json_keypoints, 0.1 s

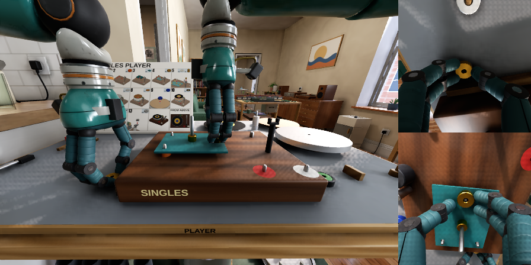R 454 -32 91, 0 0 -100, -99 -16 0, 25, tips 0 -22 146, 12 21 147, -12 20 147. L 398 160 29, -3 0 -100, 96 -28 -3, 15, tips 0 17 146, 12 -14 146, -12 -14 146. Base. Head 0 19. Camera 192 0 178, 95 0 -32, 0 -100 0
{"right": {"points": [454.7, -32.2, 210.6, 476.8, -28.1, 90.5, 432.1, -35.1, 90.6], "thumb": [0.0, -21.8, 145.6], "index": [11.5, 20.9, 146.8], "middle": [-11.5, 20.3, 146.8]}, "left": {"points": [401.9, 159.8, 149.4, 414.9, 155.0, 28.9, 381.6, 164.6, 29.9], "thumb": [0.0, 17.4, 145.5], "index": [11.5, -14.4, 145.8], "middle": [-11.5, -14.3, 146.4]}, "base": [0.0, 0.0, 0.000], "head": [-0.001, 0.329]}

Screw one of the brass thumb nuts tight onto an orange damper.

{"right": {"points": [455.6, -37.3, 210.6, 474.2, -25.4, 90.5, 435.7, -48.4, 90.7], "thumb": [0.0, -21.8, 145.7], "index": [11.5, 20.2, 146.9], "middle": [-11.5, 20.9, 146.8]}, "left": {"points": [401.9, 159.4, 149.0, 407.9, 156.8, 28.8, 388.5, 162.3, 29.4], "thumb": [0.0, 10.2, 143.1], "index": [11.5, -8.4, 143.8], "middle": [-11.5, -8.8, 144.6]}, "base": [-0.1, -0.2, 0.000], "head": [-0.002, 0.329]}
